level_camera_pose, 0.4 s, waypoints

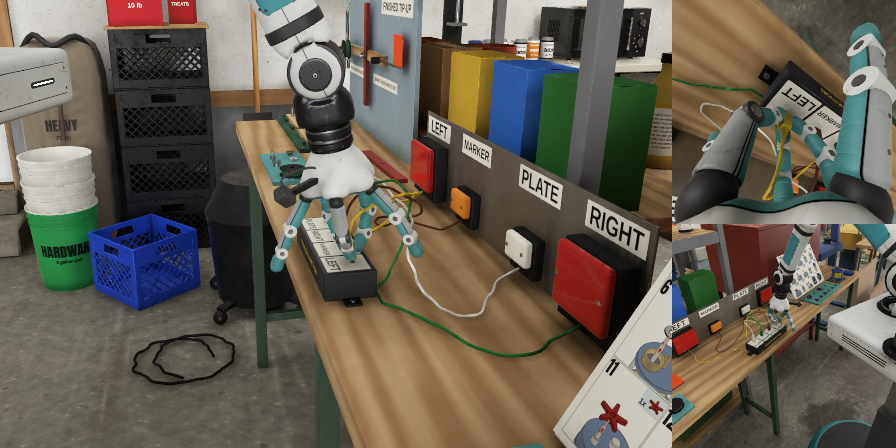R 19 347 875, 17 98 6, 9 -8 99, 9, tips 0 -9 145, 99 -32 140, 6 12 147, -9 11 144, -91 -30 144. Base. Camera 413, 0 34 94, 100 0 0
R505587469517598506509492599009t500500500i500500500m500500500r500500500l500500500 B500500500

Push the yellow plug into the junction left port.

R505590469518598508509490599010t500526479i495501502m484475479r513483485l502501501
